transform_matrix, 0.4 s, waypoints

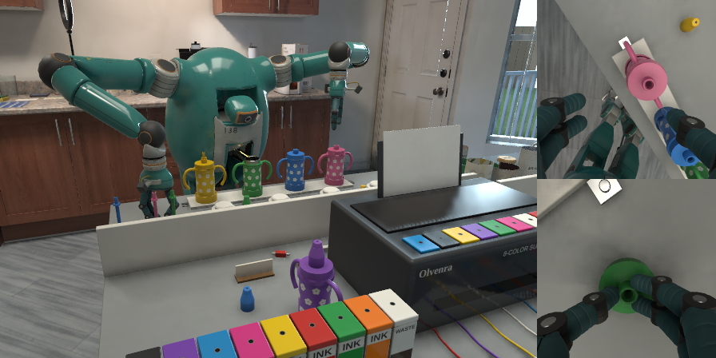R 346 -380 31, 0 0 -100, -70 -72 0, 9, tips 0 -15 145, 12 12 147, -12 12 147. L 342 266 222, 1 0 -100, 67 -74 1, 75, tips 0 47 145, 12 -46 147, -12 -45 147. Base. Camera 1288 -659 491, -78 53 -35, 56 83 0
right matrix: 0.718 -0.696 0.000 0.346 -0.696 -0.718 0.001 -0.380 0.000 -0.001 -1.000 0.031; gripper: 0.009; thumb: 0.000 -0.015 0.145; index: 0.012 0.012 0.147; middle: -0.012 0.012 0.147
left matrix: 0.738 0.675 0.007 0.342 0.675 -0.738 -0.002 0.266 0.003 0.006 -1.000 0.222; gripper: 0.075; thumb: 0.000 0.047 0.145; index: 0.012 -0.046 0.147; middle: -0.012 -0.045 0.147
base: 0.000 0.000 0.000

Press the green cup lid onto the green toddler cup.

right matrix: 0.719 -0.695 0.000 0.346 -0.695 -0.719 0.001 -0.380 0.000 -0.001 -1.000 0.054; gripper: 0.000; thumb: 0.000 -0.001 0.139; index: 0.012 0.001 0.143; middle: -0.012 0.001 0.143
left gripper: 0.076
